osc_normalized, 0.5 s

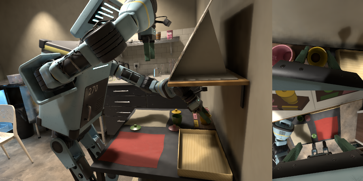R 427 -70 397, 0 0 -100, 0 -100 0, 110. L 689 61 52, 63 -10 -77, -14 -99 1, 57. Base. Camera 565 -802 438, -28 93 -24, 96 26 -9

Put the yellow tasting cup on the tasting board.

[0.000, 0.000, 0.000, 0.000, 0.000, 0.000, -1.00, 0.005, 0.003, -0.030, 0.002, -0.006, -0.001, -0.36, 0.000, 0.000, 0.000]
